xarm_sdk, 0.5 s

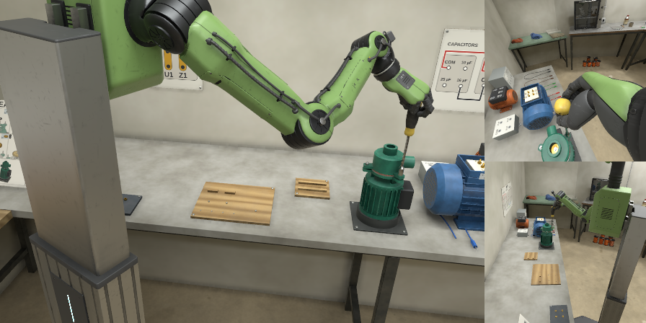R 601 -497 385, 59 -1 -81, -14 -98 -10, 24, tips 15 26 124, 24 65 125, 6 66 124, -11 43 55. Base. Camera -530 -760 767, 72 52 -46, 60 -80 2
arm.set_servo_cartesian([600.7, -497.3, 384.6, -173.2, -35.3, -12.2])
arm.set_gripper_position(217)
arm.move_thumb(14.5, 26.3, 124.5)
arm.move_index(24.0, 65.2, 124.9)
arm.move_middle(6.4, 66.4, 123.9)
arm.move_ring(-10.7, 42.8, 55.3)
base.move(0.0, 0.0, 0.0)

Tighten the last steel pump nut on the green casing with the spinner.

arm.set_servo_cartesian([606.8, -497.5, 385.0, -173.5, -5.4, 15.0])
arm.set_gripper_position(295)
arm.move_thumb(14.6, 22.2, 124.5)
arm.move_index(24.0, 69.3, 124.9)
arm.move_middle(6.8, 69.9, 123.9)
arm.move_ring(-10.2, 41.8, 57.3)
